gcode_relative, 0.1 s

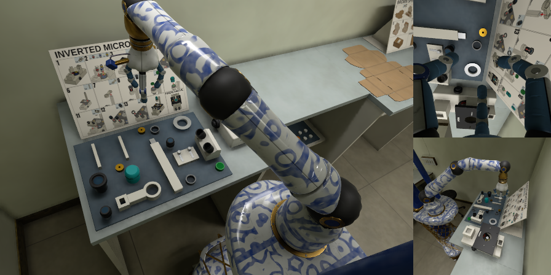R 603 247 213, 0 0 -100, 93 -37 0, 65, tips 0 -48 147, 31 18 147, -34 19 147. Base. Camera 11 409 754, 50 -37 -78, -44 -89 14

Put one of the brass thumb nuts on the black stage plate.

G91 G1 X0.2 Y6.9 Z-24.7 A0.1 B-0.1 C4.9 S46.9
M100 (thumb) 0.0 3.4 0.0
M100 (index) 2.7 1.2 0.0
M100 (middle) 1.8 -1.6 0.0
